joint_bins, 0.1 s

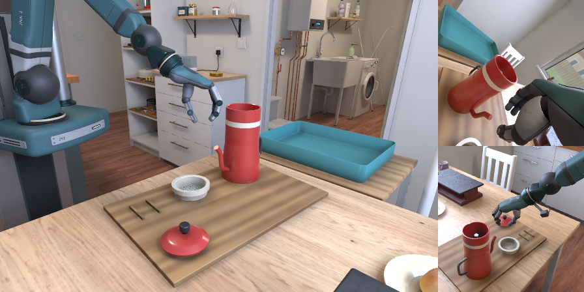R joints -8 5 126 2 -15, 557 79 959, 21 -12 -97, 93 34 16, 30, tips 15 24 124, 21 69 125, 4 69 125. Torso joints 534. Camera 888 -608 1162, -36 87 -35, 92 39 2

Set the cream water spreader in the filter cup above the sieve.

132 131 140 111 118 78 128 128 128 128 128 128 128 128 128 128
